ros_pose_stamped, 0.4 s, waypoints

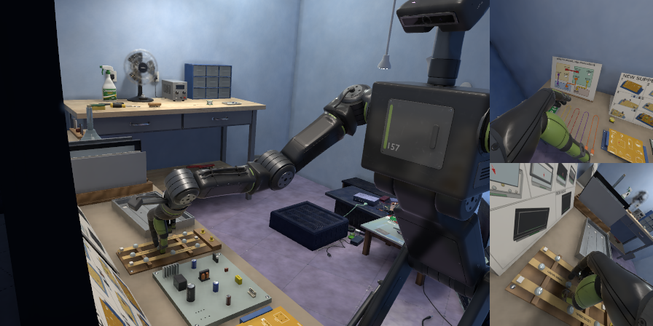R 610 -337 25, -1 0 -100, -1 -100 0, 12, tips 15 27 125, 15 65 125, 6 44 75, -10 40 67, -21 39 60. L 438 329 388, 36 -42 -84, -76 -65 1, 96, tips 15 12 123, 21 -106 124, 4 -106 125, -13 -107 122, -28 -104 102. Base. Camera 938 472 513, -56 -78 -29, -82 57 5
right_pose: {position: {x: 0.6095, y: -0.3374, z: 0.0253}, orientation: {x: -1.000, y: 0.004, z: 0.003, w: 0.002}}
right_gripper: {position: 0.0119}
right_thumb: {thumb_x: 0.0151, thumb_y: 0.0275, thumb_z: 0.1247}
right_index: {index_x: 0.0150, index_y: 0.0650, index_z: 0.1252}
right_middle: {middle_x: 0.0064, middle_y: 0.0438, middle_z: 0.0747}
right_ring: {ring_x: -0.0097, ring_y: 0.0400, ring_z: 0.0665}
right_little: {little_x: -0.0214, little_y: 0.0389, little_z: 0.0600}
left_pose: {position: {x: 0.4379, y: 0.3292, z: 0.3876}, orientation: {x: 0.871, y: -0.398, z: 0.260, w: 0.123}}
left_gripper: {position: 0.0960}
left_thumb: {thumb_x: 0.0150, thumb_y: 0.0120, thumb_z: 0.1231}
left_index: {index_x: 0.0211, index_y: -0.1057, index_z: 0.1242}
left_middle: {middle_x: 0.0040, middle_y: -0.1062, middle_z: 0.1253}
left_ring: {ring_x: -0.0125, ring_y: -0.1069, ring_z: 0.1215}
left_little: {little_x: -0.0281, little_y: -0.1044, little_z: 0.1022}
base: {forward: 0.0000, left: 0.0000, turn_left: 0.000}

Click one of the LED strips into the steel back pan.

right_pose: {position: {x: 0.6095, y: -0.3376, z: 0.0256}, orientation: {x: -1.000, y: 0.003, z: 0.003, w: 0.002}}
right_gripper: {position: 0.0011}
right_thumb: {thumb_x: 0.0150, thumb_y: 0.0345, thumb_z: 0.1237}
right_index: {index_x: 0.0163, index_y: 0.0574, index_z: 0.1253}
right_middle: {middle_x: 0.0063, middle_y: 0.0437, middle_z: 0.0747}
right_ring: {ring_x: -0.0097, ring_y: 0.0400, ring_z: 0.0666}
right_little: {little_x: -0.0207, little_y: 0.0389, little_z: 0.0597}
left_pose: {position: {x: 0.4381, y: 0.3292, z: 0.3875}, orientation: {x: 0.871, y: -0.398, z: 0.260, w: 0.122}}
base: {forward: -0.0001, left: -0.0001, turn_left: 0.000}
